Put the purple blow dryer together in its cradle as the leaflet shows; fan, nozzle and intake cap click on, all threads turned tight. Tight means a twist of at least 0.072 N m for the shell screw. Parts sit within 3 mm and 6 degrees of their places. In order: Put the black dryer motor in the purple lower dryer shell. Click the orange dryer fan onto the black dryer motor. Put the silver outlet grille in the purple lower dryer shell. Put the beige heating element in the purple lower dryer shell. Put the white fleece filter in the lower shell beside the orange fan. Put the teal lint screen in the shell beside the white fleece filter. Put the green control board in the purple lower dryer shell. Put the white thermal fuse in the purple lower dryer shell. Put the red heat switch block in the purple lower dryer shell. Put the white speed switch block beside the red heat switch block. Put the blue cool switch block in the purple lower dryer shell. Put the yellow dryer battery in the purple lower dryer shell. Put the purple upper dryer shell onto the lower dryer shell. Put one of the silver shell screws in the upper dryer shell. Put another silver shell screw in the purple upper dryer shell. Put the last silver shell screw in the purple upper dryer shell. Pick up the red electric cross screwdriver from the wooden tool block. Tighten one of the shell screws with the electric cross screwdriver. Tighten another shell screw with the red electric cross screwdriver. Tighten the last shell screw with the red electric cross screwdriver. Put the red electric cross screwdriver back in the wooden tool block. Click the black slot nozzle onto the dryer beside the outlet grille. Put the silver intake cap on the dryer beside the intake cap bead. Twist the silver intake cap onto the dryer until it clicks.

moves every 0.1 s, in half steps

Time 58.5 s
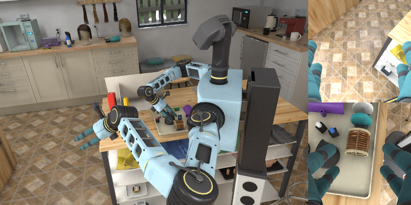C527 R514665536560578519531500405061t519461631i519539631m481539631r481461631e540608572 L439616424437561549561500579112t519566631i519434631m481434631r481566631e516597335

R502500501
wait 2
B497498498
B487492492
R504500501 B473485484
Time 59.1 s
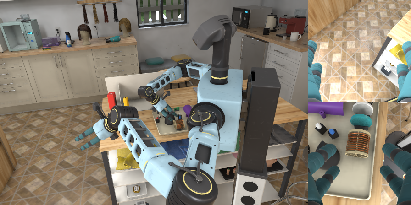C527 R516665537561577519530500405061t519461631i519539631m481539631r481461631e543608573 L439617426438561549562499578112t519566631i519434631m481434631r481566631e517597336

B461478476
B453474472
B451473471
B454475473
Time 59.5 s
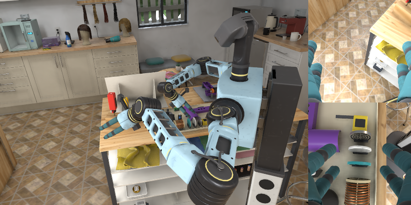C527 R546665545561578514523500403061t519461631i519539631m481539631r481461631e574608578 L461616440441560554568500573112t519566631i519434631m481434631r481566631e530597344

B463480477
B475486484
hold
hold
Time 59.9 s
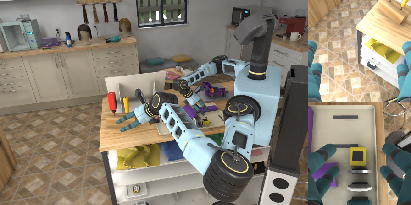C527 R563665548562578511518500402061t519461631i519539631m481539631r481461631e593608580 L474616447444560557571500570112t519566631i519434631m481434631r481566631e537597349

hold
hold
hold
hold
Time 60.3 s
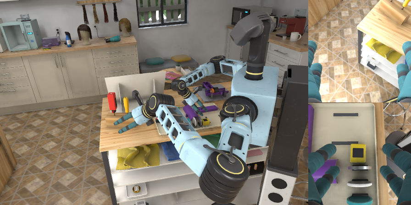C527 R561665548562578511518500402061t519461631i519539631m481539631r481461631e592608580 L472617447444561557571500570112t519566631i519434631m481434631r481566631e537597348

hold
hold
hold
hold
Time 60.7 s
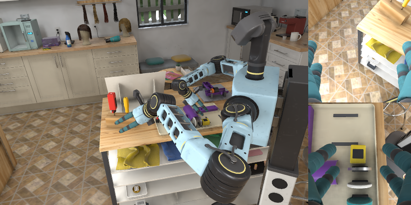C527 R561665548562578511518500402061t519461631i519539631m481539631r481461631e592608580 L472617447444561557571500570112t519566631i519434631m481434631r481566631e537597348

hold
R507510504
R509522505e504498502
R509532505e500494500
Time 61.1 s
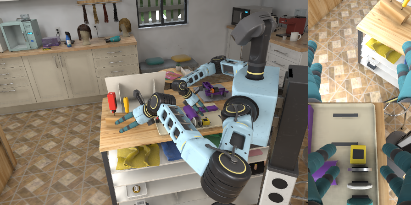C527 R562667548562578511518500402061t519461631i519539631m481539631r481461631e592609580 L472616447444561557571500570112t519566631i519434631m481434631r481566631e537597348

R505534503e494488499
R504526502e494488499
hold
R502504501499502502500
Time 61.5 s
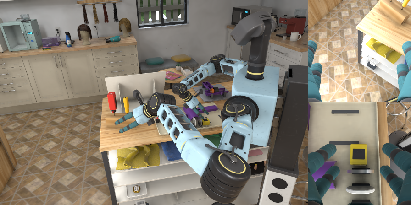C527 R562671548562577511518500402061t519461631i519539631m481539631r481461631e592607580 L472616447444561557571500570112t519566631i519434631m481434631r481566631e537597348

hold
hold
hold
R501514498e493500496
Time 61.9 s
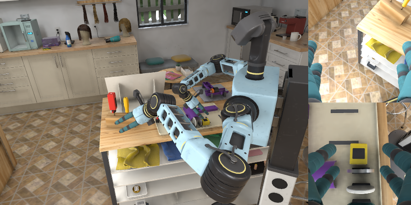C527 R562671548562578510517500401061t519461631i519539631m481539631r481461631e592607580 L472616447444561557571500570112t519566631i519434631m481434631r481566631e537597348

R502530496e485492494
R502544496e476490490
R501548498e478492491
R501540498e484500492
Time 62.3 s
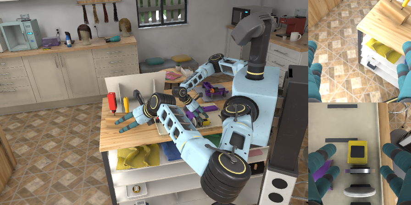C527 R562677548562578510517500401061t519461631i519539631m481539631r481461631e589606579 L472616447444561557571500570112t519566631i519434631m481434631r481566631e537597348

R502530501e489504495
R502518501
hold
hold
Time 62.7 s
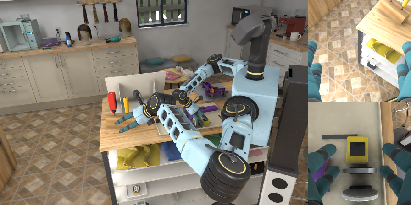C527 R562681548562578511517500401061t519461631i519539631m481539631r481461631e588606578 L472616447444561557571500570112t519566631i519434631m481434631r481566631e537597348

R503500499
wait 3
Rm500492500r500508500
hold
hold
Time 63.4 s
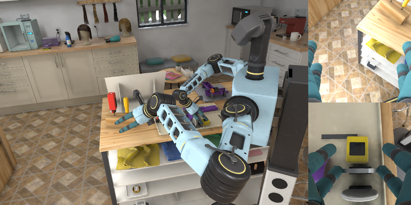C527 R562681548562578510517500401061t519461631i519539631m481534631r481466631e588606578 L472616447444561557571500570112t519566631i519434631m481434631r481566631e537597348

Rm500496500r500504500
Rm500493499r500506499
Rm500491499r500509499
Rm500489498r500511498
Rm500487498r500513498
Rm500485497r500514497
Rm500484497r500515497
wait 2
R502494501
R502486501
R502476501
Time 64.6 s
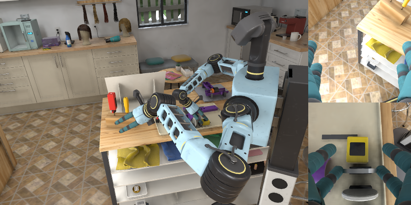C527 R562680548562578511517500401061t519461631i519539631m481533631r481467631e588606578 L472616447444561557571500570112t519566631i519434631m481434631r481566631e537597348

R503466499
R503456499
R502452501
R502464501
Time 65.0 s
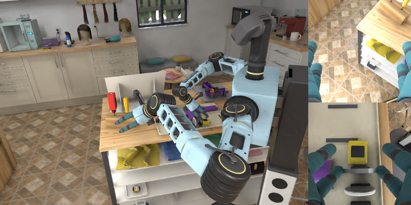C527 R562674548561578511517500402061t519461631i519539631m481533631r481467631e590603579 L472616447444561557571500570112t519566631i519434631m481434631r481566631e537597348

R502478501
R502492501501500498500
hold
hold
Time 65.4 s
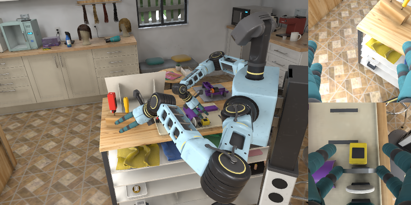C527 R562672548562578511517500401061t519461631i519539631m481533631r481467631e590602579 L472616447444561557571500570112t519566631i519434631m481434631r481566631e537597348

R532494543
R561488587
R586484622
R596482637
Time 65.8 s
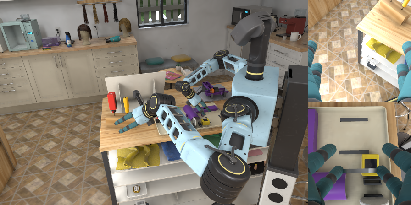C527 R569670558562578510517500401061t519461631i519539631m481533631r481467631e600601583 L472617447444561557571500570112t519566631i519434631m481434631r481566631e537597348

R599480640
R599480640
R597480640
R597480640
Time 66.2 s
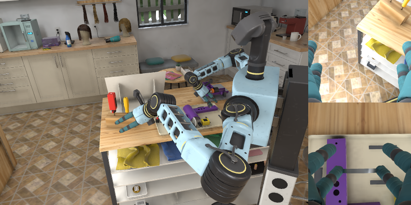C527 R584668581561578510517499401062t519461631i519539631m481533631r481467631e623601585 L472616447444561557571500570112t519566631i519434631m481434631r481566631e537597348

R597480640
R599480640
R599480640
R599480640503498499500
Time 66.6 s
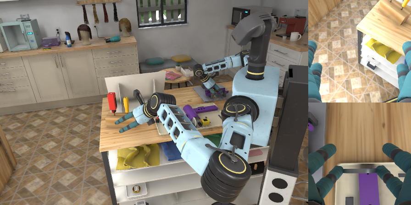C527 R599665604561578509517499401062t519461631i519539631m481533631r481467631e638602582 L472616447444561557571500570112t519566631i519434631m481434631r481566631e537597348

R599480640
R597480640
R599480640
R596482637
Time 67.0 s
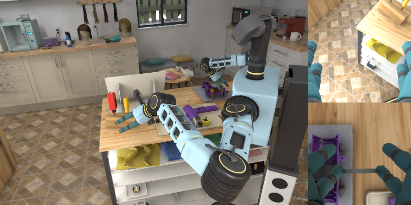C527 R615662626561578509517499401062t519461631i519539631m481533631r481467631e644603580 L472616447444561557571500570112t519566631i519434631m481434631r481566631e537597348

R589490624
R575504604
R549522570
R527538539
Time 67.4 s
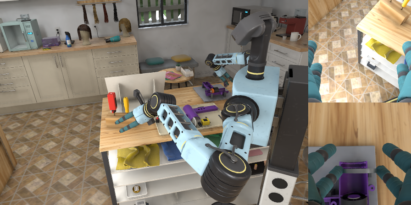C527 R627662644562578509517499401062t519461631i519539631m481533631r481467631e641603581 L472616447444561557571500570112t519566631i519434631m481434631r481566631e537597348

R511546517
R504548505
R502534501
R501520498
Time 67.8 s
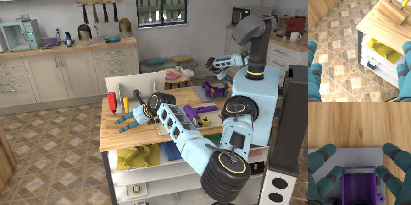C527 R629670646562578511517500402062t519461631i519539631m481533631r481467631e638604582 L472616447444561557571500570112t519566631i519434631m481434631r481566631e537597348

hold
hold
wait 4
R501496498
hold
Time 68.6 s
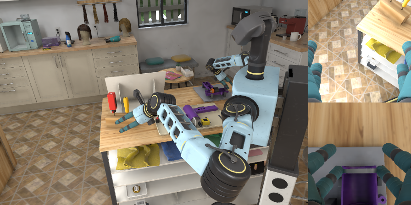C527 R629671646562578511518500402062t519461631i519539631m481533631r481467631e638604582 L472616447444561557571500570112t519566631i519434631m481434631r481566631e537597348

hold
hold
R501500498
R500504500499500502500
R500506500
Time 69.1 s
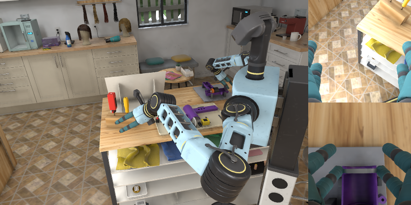C527 R629671646562578511518500402062t519461631i519539631m481533631r481467631e638604582 L472616447444561557571500570112t519566631i519434631m481434631r481566631e537597348

R501506498
R501504498
R501504498
hold
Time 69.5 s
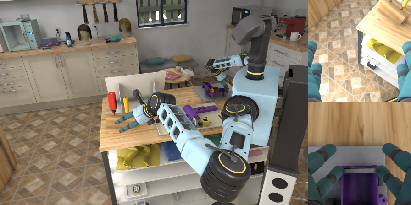C527 R628672647561578511518500402062t519461631i519539631m481533631r481467631e638604582 L472616447444561557571500570112t519566631i519434631m481434631r481566631e537597348

hold
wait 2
R502500496
R502504496
R502508496
